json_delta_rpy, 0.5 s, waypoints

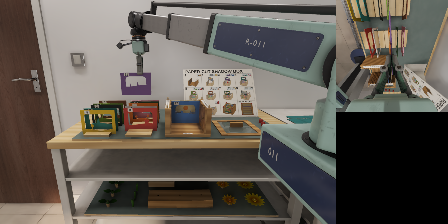R 494 -639 1075, 1 0 -100, -3 -100 0, 1. Base. Camera 371 268 1108, -1 -97 -25, -100 1 -1

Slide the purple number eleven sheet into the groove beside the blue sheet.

{"arm": {"position": {"x": -202.1, "y": 44.4, "z": -0.3}, "rotation": {"roll": 0.0, "pitch": 0.2, "yaw": 0.0}, "grip": 0.00}, "base": {"forward": -0.2, "left": 0.0, "turn_left": 0.0}}
